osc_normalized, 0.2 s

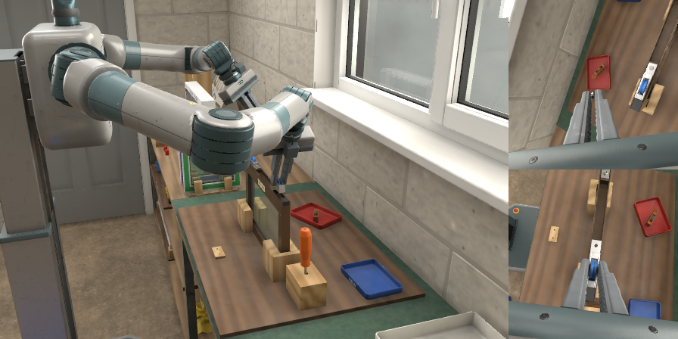R 542 -238 284, 1 44 -90, 100 -2 0, 16. L 599 60 355, 52 -17 -84, -79 -46 -40, 8. Base. Camera 122 -1388 782, 27 89 -36, 95 -30 -1

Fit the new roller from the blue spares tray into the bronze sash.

[-0.001, -0.004, -0.011, 0.000, 0.000, 0.000, 1.00, 0.000, 0.000, 0.000, 0.000, 0.000, 0.000, 1.00, 0.000, 0.000, 0.000]
